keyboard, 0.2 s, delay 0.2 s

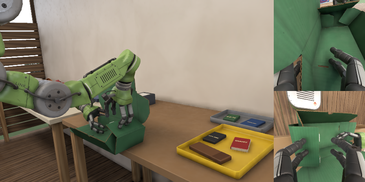R -102 281 853, -26 92 28, -64 -38 67, 67, tips 18 -43 147, 18 40 147, -18 40 147, -18 -40 146. L -173 369 1023, 74 50 -45, -61 19 -77, 57, tips 18 36 147, 18 -36 147, -18 -36 147, -18 36 147. Base. Camera 406, -1 20 98, 100 7 0

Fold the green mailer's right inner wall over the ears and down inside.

R> d30 r6 s35 z34 thumb 0 3 1 ring 0 6 2 L> x15
